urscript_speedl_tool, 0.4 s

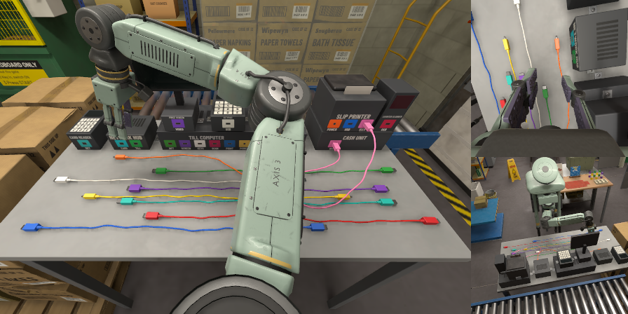R -310 334 453, -25 97 2, 15 2 99, 42. Base. Head 0 45. Camera 495, 0 71 71, 100 0 0

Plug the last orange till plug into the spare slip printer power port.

speedl(in_tool([0.108, 0.050, 0.186, 0.05, 0.01, -0.30]), a=5)
rq_move(165)
set_base([0.000, 0.000, 0.000])
set_head([0.00, 0.00])
